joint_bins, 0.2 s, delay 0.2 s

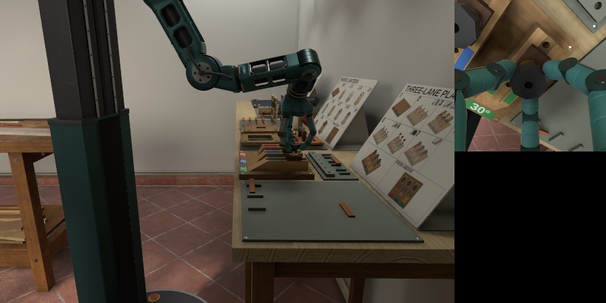R joints -7 21 80 42 -107 85, 469 121 88, 1 3 -100, 38 -93 -2, 31, tips 0 -25 152, 20 12 152, -20 12 152. Torso joints 841. Base. Camera 495 -812 321, -23 94 -26, 97 24 -1

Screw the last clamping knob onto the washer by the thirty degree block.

128 128 126 128 130 126 28 128 128 128 128 128 128 128 128 128 128 128 128 128
